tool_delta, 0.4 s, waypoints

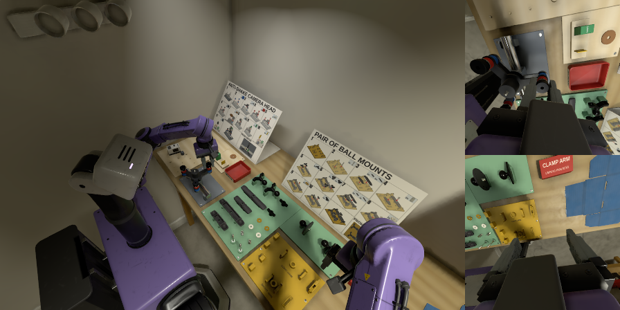R 260 583 152, 0 100 0, 61 0 -79, 94. L -123 701 657, 0 100 0, 95 0 31, 25. Base. Camera 811, -1 70 71, 100 2 0

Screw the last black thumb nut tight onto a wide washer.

R500500500 L500501500500500501514 B500500500
